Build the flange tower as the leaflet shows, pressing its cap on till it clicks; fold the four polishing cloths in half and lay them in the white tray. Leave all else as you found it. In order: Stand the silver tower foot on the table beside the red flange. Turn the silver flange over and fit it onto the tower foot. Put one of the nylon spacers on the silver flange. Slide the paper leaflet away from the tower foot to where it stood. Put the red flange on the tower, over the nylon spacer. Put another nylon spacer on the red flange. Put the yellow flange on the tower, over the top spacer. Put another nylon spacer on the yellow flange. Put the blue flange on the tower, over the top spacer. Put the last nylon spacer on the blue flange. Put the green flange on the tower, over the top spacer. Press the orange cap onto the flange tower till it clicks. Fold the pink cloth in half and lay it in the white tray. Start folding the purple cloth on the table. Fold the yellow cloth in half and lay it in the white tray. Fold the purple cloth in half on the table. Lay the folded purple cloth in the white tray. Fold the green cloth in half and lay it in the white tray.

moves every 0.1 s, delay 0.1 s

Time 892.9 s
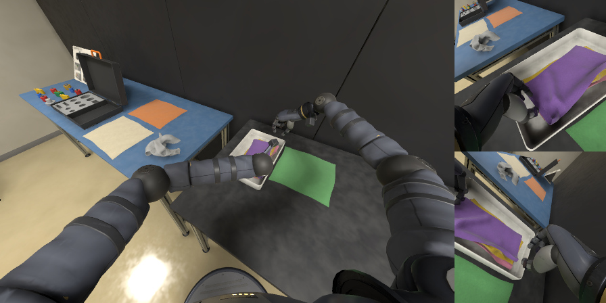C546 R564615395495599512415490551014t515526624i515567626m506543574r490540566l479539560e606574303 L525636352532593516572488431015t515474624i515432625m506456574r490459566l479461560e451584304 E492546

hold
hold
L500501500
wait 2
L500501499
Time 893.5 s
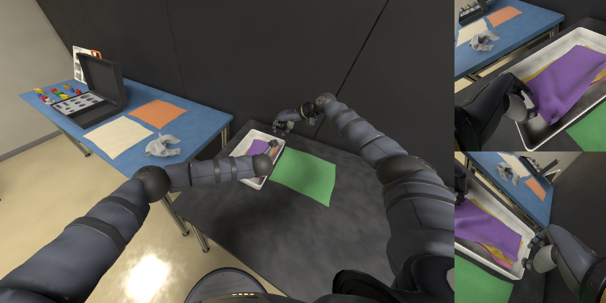C546 R564615395495599512415490551014t515526624i515567626m506543574r490540566l479539560e606574303 L525637352532593516572487431015t515474624i515432625m506456574r490459566l479461560e451584304 E492546

hold
L500501500
L500501500
hold
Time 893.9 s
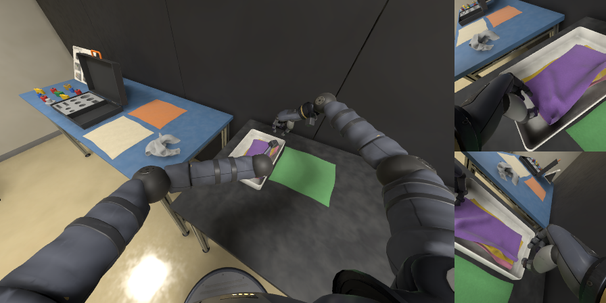C546 R564615395495599512415490551014t515526624i515567626m506543574r490540566l479539560e606574303 L525637352532593516572488431015t515474624i515432625m506456574r490459566l479461560e451584304 E492546

L500501500i499501500
L498501500
L496501501
L495501503
L493500504i500499501
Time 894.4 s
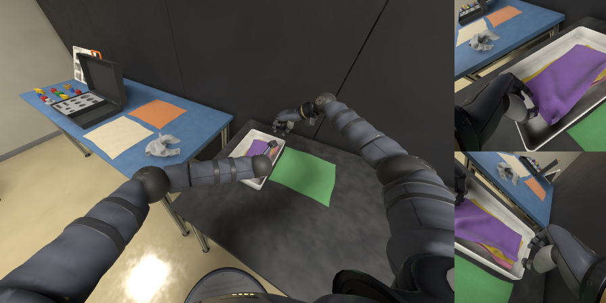C546 R564615395495599512415490551014t515526624i515567626m506543574r490540566l479539560e606574303 L524638352532593517572488431014t515474624i515434625m506456574r490459566l479461560e450584304 E492546

L492500504
L491501504
L492501504i499498500
L492501504i499497500
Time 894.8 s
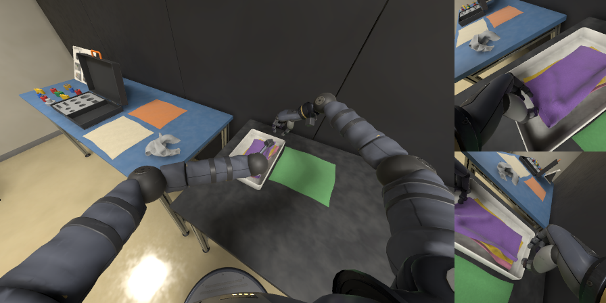C546 R564615395495599512415490551014t515526624i515567626m506543574r490540566l479539560e606574303 L521638354532593517572488431014t515474624i515435626m506456574r490459566l479461560e448584305 E492546

L493501504
L494501503i499496501
L496501502
Li499496501
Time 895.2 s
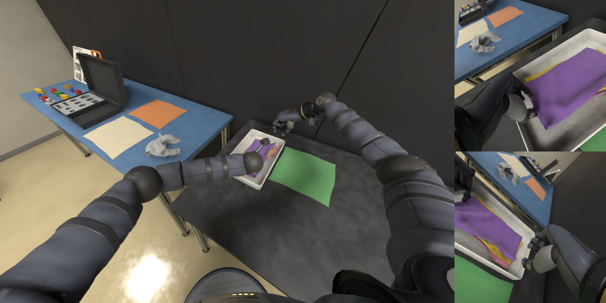C546 R564615395495599512415490551014t515526624i515567626m506543574r490540566l479539560e606574303 L518638356532593517572488431014t515474624i515434625m506456574r490459566l479461560e445584305 E492546

hold
Li499496500
hold
L500499500
L500494500i500496501
L500488500t500508500i500487500
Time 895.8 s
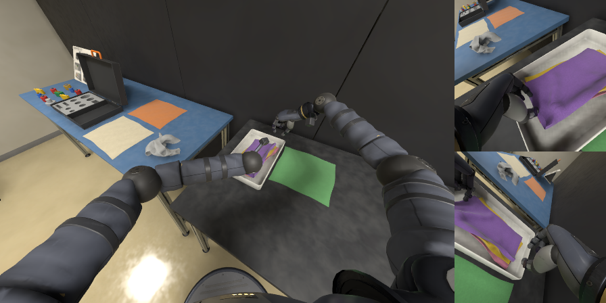C546 R564615395495599512415490551014t515526624i515567626m506543574r490540566l479539560e606574303 L518637356532593517572488431015t515474624i515432625m506456574r490459566l479461560e445584305 E492546

L501483499t500509500i500490500
L504477497500501501500i500495499
L509473495500503502500i500501500
L513471494500503502500e509484505
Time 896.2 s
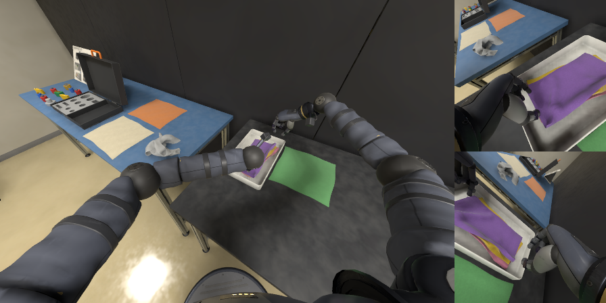C546 R564615395495599512415490551014t515526624i515567626m506543574r490540566l479539560e606574303 L519630355532593516571488431028t515482624i515422626m506456574r490459566l479461560e445581306 E492546

L514470493500503502500e510479506
L512474493500503503500e509476506
L509482495500503502500e507480505
L504490498e503487503
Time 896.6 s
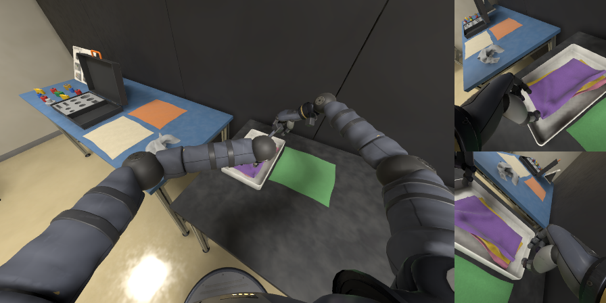C546 R564615395495599512415490551014t515526624i515567626m506543574r490540566l479539560e606574303 L524618352529595515568490428028t515483624i515423626m506456574r490459566l479461560e449573308 E492546

L501496499
hold
hold
hold
